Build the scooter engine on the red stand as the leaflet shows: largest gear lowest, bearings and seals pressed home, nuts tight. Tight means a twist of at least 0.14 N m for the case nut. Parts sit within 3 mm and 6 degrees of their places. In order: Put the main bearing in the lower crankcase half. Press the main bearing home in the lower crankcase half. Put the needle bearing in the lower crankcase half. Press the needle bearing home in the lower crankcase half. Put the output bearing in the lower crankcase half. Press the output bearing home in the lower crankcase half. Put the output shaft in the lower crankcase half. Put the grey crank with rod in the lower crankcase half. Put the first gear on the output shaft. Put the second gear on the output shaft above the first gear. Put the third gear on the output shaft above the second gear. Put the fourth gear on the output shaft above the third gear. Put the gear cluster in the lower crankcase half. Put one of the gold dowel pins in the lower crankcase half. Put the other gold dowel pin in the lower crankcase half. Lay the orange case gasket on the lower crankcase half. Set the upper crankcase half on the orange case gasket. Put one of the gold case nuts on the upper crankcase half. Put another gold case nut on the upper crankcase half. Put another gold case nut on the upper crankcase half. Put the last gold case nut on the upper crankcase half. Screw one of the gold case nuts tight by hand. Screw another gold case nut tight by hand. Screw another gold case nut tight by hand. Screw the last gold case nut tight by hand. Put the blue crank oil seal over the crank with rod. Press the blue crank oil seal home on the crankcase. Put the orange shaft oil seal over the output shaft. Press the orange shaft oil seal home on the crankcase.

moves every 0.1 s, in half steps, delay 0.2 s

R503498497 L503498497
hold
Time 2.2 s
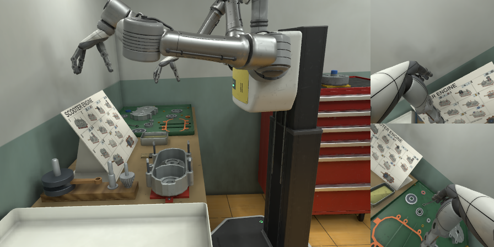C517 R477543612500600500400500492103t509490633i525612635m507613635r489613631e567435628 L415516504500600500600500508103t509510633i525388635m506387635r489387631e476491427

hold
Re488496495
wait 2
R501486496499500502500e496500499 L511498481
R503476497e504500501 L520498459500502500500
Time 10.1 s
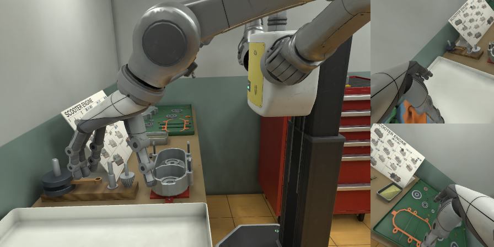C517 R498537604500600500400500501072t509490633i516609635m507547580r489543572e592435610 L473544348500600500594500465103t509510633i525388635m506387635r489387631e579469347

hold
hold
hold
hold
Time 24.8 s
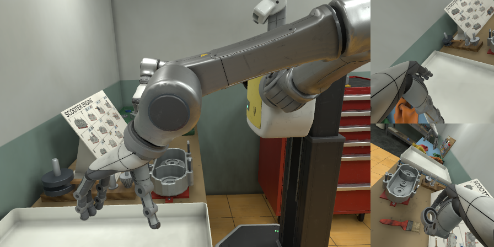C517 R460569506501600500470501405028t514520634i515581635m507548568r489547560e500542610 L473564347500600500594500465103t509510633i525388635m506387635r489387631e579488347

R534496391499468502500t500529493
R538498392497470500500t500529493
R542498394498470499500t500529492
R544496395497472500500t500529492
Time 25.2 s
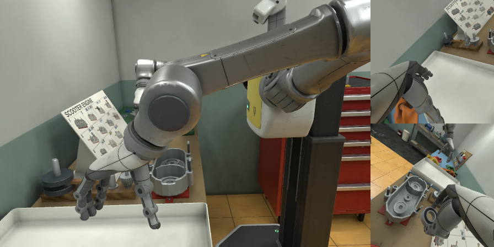C517 R467569479500600501497501400028t514520634i515581635m507548568r489547560e486542586 L473564347500600500594500465103t509510633i525388635m506387635r489387631e579488347

R547496398499474502500t500529492
R548498402499476502500t500529493
R548496412497478500500t500529493
R543498423497480500500t500529493
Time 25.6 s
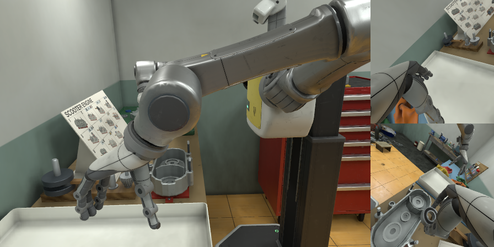C517 R475569460500600501515501401028t514520634i515581635m507548568r489547560e482541570 L473564347500600500594500465103t509510633i525388635m506387635r489387631e579488347

R535496438499484502500t500529493
R529496448500486500500t500529492
R523496462498490499500t500529492
R517498475497492500500t500529492
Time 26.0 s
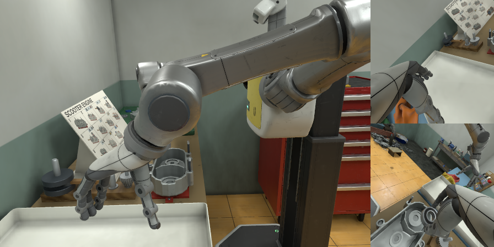C517 R483569444500600501528501404028t514520634i516581635m507548568r489547560e480540553 L473564347500600500594500465103t509510633i525388635m506387635r489387631e579488347

R511498488t500529493
Rt500529493
Rt500529493
Rt499529493
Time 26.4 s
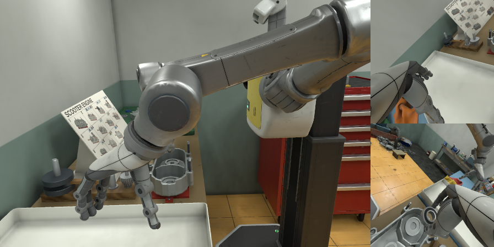C517 R485569439500600500533500406028t514520634i515581635m507548568r489547560e480540547 L473564347500600500594500465103t509510633i525388635m506387635r489387631e579488347

Rt499529492
Rt499529492
Rt499529492
Rt499529493
Rt499529493
Rt499529493
Rt499529493
Rt499529492
Rt499529492
R502496504t499529492
Rt499529493
Rt499529493
Rt499529493i505471492
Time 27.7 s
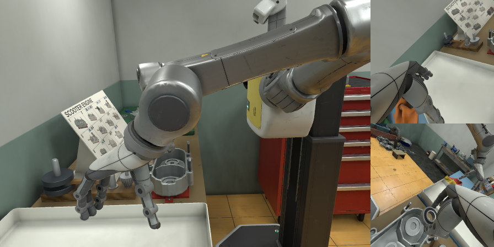C517 R485569439500600500533500406028t514520634i515581635m507548568r489547560e480540547 L473564347500600500594500465103t509510633i525388635m506387635r489387631e579488347

Rt499529493
R503504503t499529493
R505520507t499529493
R503536508t499529493
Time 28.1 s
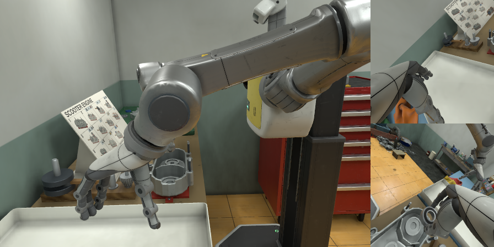C517 R485569439500600500533500406028t514520634i518580635m507548568r489547560e480540547 L473564347500600500594500465103t509510633i525388635m506387635r489387631e579488347

R502548507t499529493
R502550504502498501500t499529492
R503544503t499529492
R503534503t499529493
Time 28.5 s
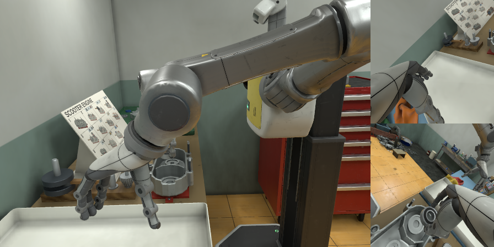C517 R485578440500600500533500406028t513520634i519580635m507548568r489547560e481546548 L473564347500600500594500465103t509510633i525388635m506387635r489387631e579488347

R503526503t500529493
R503516503t500529493
Rt500529493
Rt500529493
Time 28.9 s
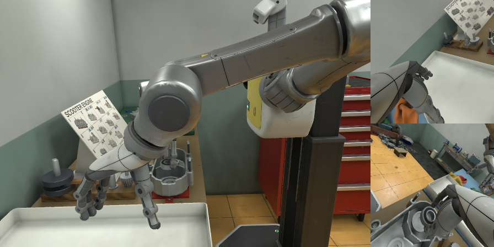C517 R486585440500600501534501406028t514520634i519580635m507548568r489547560e481549549 L473564347500600500594500465103t509510633i525388635m506387635r489387631e579488347

Rt500529493
Rt500529493i501472492
Rt500529493
Rt501529493
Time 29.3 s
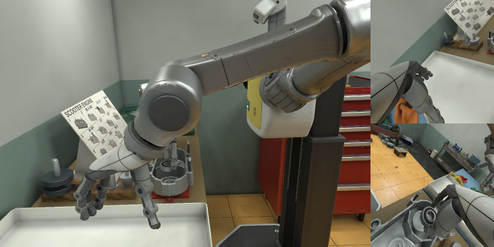C517 R486586440500600501534501406028t514520634i518580635m507548568r489547560e482550549 L473564347500600500594500465103t509510633i525388635m506387635r489387631e579488347

Rt501529492
Rt501529492
Rt501529492
Rt501529493
R503502500t501529493
R505510497t501529493
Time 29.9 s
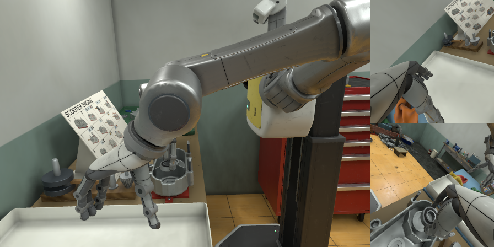C517 R486585440500600501534501406028t514520634i516580635m507548568r489547560e482550549 L473564347500600500594500465103t509510633i525388635m506387635r489387631e579488347

R507520495t501529493
R507528498t501529493
R504530501t501529493
R503526503t501529492
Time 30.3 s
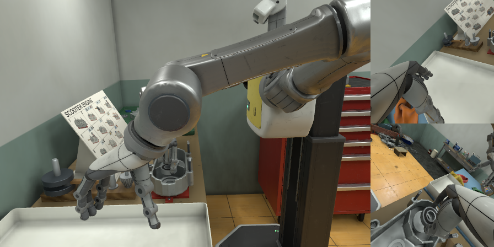C517 R486590439500600501534501406028t513519634i516580635m507548568r489547560e482552548 L473564347500600500594500465103t509510633i525388635m506387635r489387631e579488347

R502520501t501529492
R502514501t501529493
R502510501t501529493
Rt501529493
